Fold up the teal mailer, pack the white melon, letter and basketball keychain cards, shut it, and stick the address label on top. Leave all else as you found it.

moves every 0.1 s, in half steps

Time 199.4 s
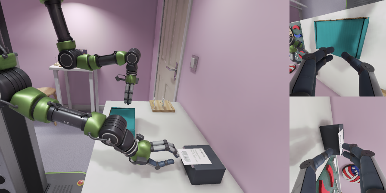C523 R528604361597521510521402502022t500480645i512519647m488519646e396547363 L481591444495585447498553585019t500518645i512483647m488481646e399545471

Lt500495500i500505500m500504500
Lt500495500i500505500m500504500
Lt500495500i500505500m500504500
L497498501t500495500i500505500m500504500
Lt500495500i500506500m500505500
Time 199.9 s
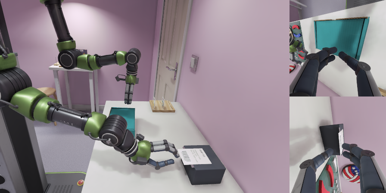C523 R528604361597521510521402502022t500480645i512519647m488519646e396547363 L481591444495585447498553585004t500510645i512491647m488487646e399545471

R504498501i500499500 Lt500495500i500505500m500505500
R520500502t500503499i500496499m500497499 Lm500505500
R536500505t500504500i500497500m500496500 Lm500505500
R546498506t500502499i500498499m500498499 Li500502499m500501499
R544498506t500499501i500499501m500500501 Lt500490495i500509496m500507497
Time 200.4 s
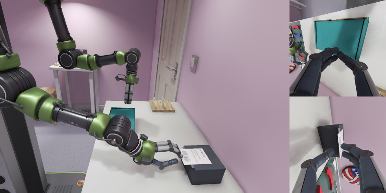C523 R532604361597521510520402502017t500483645i512516646m488517646e400547363 L481591445495585447498553585000t500506646i512495647m488494646e399545471

R530498503t500503501i500496501m500496501 Lt500482489i500516492m500513493
R516498503t500503501 Lt500475483i500521488m500519490
R506500502t500504500i500494500m500495500 Lt500482490i500515492m500513494
Rt500505500i500493499m500494499 Lt500490495i500509496m500506497
Rt500505500i500493499m500494499 Lt500498499i500503499m500501500
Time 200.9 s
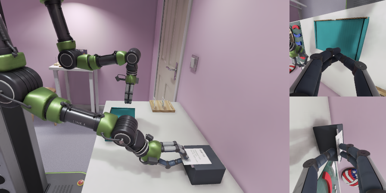C523 R537604362597521510521402502008t500486645i512510647m488512647e405546363 L481591444495585447498553585000t500500643i512498645m488497645e399545471

Rt500505500i500494500m500495500 Lt500503501i500499500m500497501
Rt500505500i500499500m500495500 Li500499500
R496494501498500499500t500505500i500500499m500501500
R492482500499500496500t500502499i500496498m500498499
R484466499500500492500t500505497i500493497m500496498 Lt500501500
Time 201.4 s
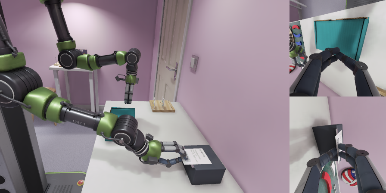C523 R537603362597520510520402502000t500492646i512509647m488509647e404546363 L481591445495585447498553585000t500503644i512496646m488494646e399545471

R471450497t500508495i500490496m500492496
R456440494i500492497m500493497
R445428493
R437432506
R426448536499500502500
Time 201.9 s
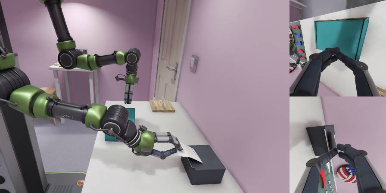C523 R529592361598517510517402502000t500493645i512505646m488507646e393547364 L481591444495585447498553585000t500503643i512497646m488494646e399545471

R418466569 Lt500501500
R409478589499502502500 Li500499500m500501500
R406484598499502502500
R404486600499502502500
R406488600
